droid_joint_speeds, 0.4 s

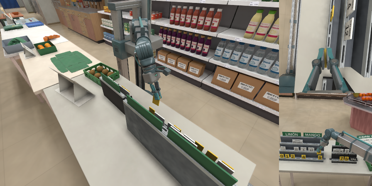R joints 40 94 114 115 16 -73 130, 679 -448 163, 45 -3 -89, 12 -99 9, 4. Torso joints 649. Camera 993 -832 594, -59 50 -64, 67 75 -3

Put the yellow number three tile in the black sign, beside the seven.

[0.27, -0.05, -0.061, -0.061, 0.09, -0.08, -0.06, 1.00, 0.000]
